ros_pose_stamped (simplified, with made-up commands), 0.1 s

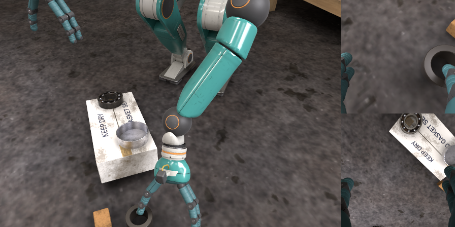R 523 -232 385, 0 0 -100, 0 100 0, 126, tips 0 -75 146, 12 74 147, -12 74 147. L 710 196 65, 59 18 -79, 8 -98 -16, 126, tips 0 75 146, 12 -73 146, -12 -73 146. Camera 1011 353 687, -68 -33 -65, -44 90 0
right_pose: {position: {x: 0.5229, y: -0.2318, z: 0.3850}, orientation: {x: 0.000, y: 1.000, z: -0.001, w: 0.000}}
right_gripper: {position: 0.1261}
right_thumb: {thumb_x: 0.0000, thumb_y: -0.0749, thumb_z: 0.1456}
right_index: {index_x: 0.0115, index_y: 0.0736, index_z: 0.1467}
right_middle: {middle_x: -0.0115, middle_y: 0.0736, middle_z: 0.1467}
left_pose: {position: {x: 0.7095, y: 0.1963, z: 0.0649}, orientation: {x: -0.946, y: -0.013, z: -0.312, w: 0.088}}
left_gripper: {position: 0.1261}
left_thumb: {thumb_x: 0.0000, thumb_y: 0.0747, thumb_z: 0.1457}
left_index: {index_x: 0.0115, index_y: -0.0730, index_z: 0.1462}
left_middle: {middle_x: -0.0115, middle_y: -0.0730, middle_z: 0.1462}

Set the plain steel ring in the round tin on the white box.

right_pose: {position: {x: 0.5229, y: -0.2318, z: 0.3851}, orientation: {x: 0.000, y: 1.000, z: 0.000, w: 0.000}}
left_pose: {position: {x: 0.7095, y: 0.1986, z: 0.0569}, orientation: {x: -0.946, y: -0.013, z: -0.312, w: 0.089}}
left_thumb: {thumb_x: 0.0000, thumb_y: 0.0746, thumb_z: 0.1457}
left_index: {index_x: 0.0115, index_y: -0.0731, index_z: 0.1462}
left_middle: {middle_x: -0.0115, middle_y: -0.0731, middle_z: 0.1462}
